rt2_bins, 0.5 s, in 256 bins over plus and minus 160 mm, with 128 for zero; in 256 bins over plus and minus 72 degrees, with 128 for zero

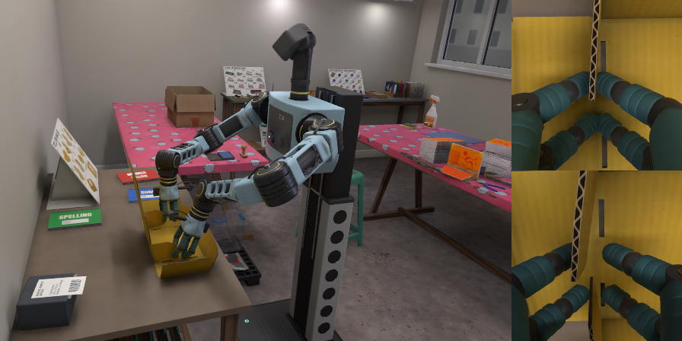R 478 -107 42, 0 0 -100, 0 100 0, 13, tips 19 -17 130, 19 12 129, -19 12 129, -19 -14 129. L 484 124 30, 42 0 -91, -1 -100 0, 0, tips 19 5 131, 19 -8 131, -19 -4 130, -19 6 130. Base. Camera 703 1252 729, -36 -87 -34, -93 36 6

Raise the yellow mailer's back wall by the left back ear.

0 128 128 128 128 128 128 247 128 130 128 128 125 128 128 125 128 128 131 128 128 128 128 128 128 128 255 128 128 128 128 128 128 128 128 128 128 128 128 128 128 128
